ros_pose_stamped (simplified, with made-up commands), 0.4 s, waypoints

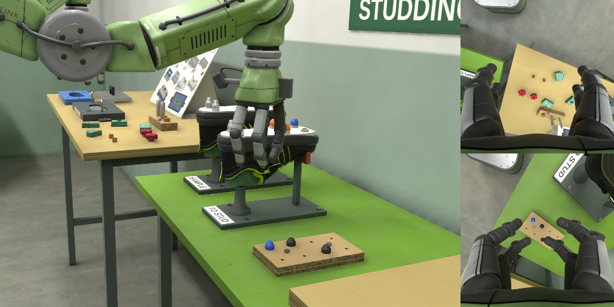R 450 -333 935, 0 1 -100, 95 32 0, 55, tips 18 -31 147, 18 39 147, -18 20 147, -18 -20 147. L 484 350 1006, 0 0 -100, 0 100 0, 126, tips 18 74 147, 18 -74 147, -18 -74 147, -18 74 147. Base. Camera -193 -936 1159, 67 70 -24, 73 -69 2
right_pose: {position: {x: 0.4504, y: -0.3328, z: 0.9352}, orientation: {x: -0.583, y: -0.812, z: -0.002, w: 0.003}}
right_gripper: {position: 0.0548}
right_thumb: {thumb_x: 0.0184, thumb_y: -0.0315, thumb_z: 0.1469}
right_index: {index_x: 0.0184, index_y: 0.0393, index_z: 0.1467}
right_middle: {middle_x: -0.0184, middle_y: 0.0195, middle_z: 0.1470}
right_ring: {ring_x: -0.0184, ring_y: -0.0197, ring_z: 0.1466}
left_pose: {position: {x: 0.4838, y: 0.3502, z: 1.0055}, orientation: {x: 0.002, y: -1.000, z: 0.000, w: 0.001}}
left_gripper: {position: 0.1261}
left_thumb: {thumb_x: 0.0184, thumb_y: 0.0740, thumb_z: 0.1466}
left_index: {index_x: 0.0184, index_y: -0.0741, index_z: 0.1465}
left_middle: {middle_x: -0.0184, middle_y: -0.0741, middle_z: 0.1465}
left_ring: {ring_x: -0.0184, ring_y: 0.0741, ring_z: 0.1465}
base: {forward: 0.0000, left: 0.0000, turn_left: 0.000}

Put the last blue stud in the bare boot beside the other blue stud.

right_pose: {position: {x: 0.4314, y: -0.3602, z: 0.8436}, orientation: {x: -0.249, y: -0.969, z: 0.000, w: 0.004}}
right_gripper: {position: 0.0265}
right_thumb: {thumb_x: 0.0184, thumb_y: -0.0200, thumb_z: 0.1469}
right_index: {index_x: 0.0184, index_y: 0.0204, index_z: 0.1468}
right_middle: {middle_x: -0.0184, middle_y: 0.0202, middle_z: 0.1476}
right_ring: {ring_x: -0.0184, ring_y: -0.0196, ring_z: 0.1467}
left_pose: {position: {x: 0.4836, y: 0.3502, z: 1.0057}, orientation: {x: 0.002, y: -1.000, z: 0.000, w: 0.002}}
base: {forward: 0.0000, left: 0.0000, turn_left: -0.001}
